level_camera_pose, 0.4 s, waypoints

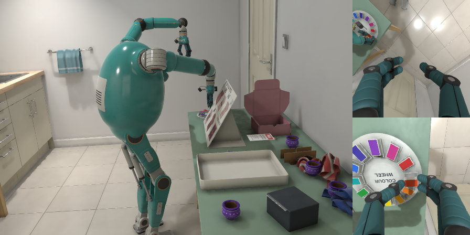R 194 615 2149, -2 100 0, -1 0 100, 25, tips 0 -21 145, 12 20 146, -12 20 146. L 39 301 2387, 0 100 0, -66 0 75, 34, tips 0 26 145, 12 -25 147, -12 -25 147. Base. Camera 660, -2 30 95, 100 7 0
R549654787498600500499500600025t500500500i500500500m500500500 L510575847500600500434500575034t500500500i500500500m500500500 B500500500

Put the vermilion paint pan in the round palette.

R548657787499600500499500600010t500511496i500492497m500491497 L510575847500600500434500575035i500499500
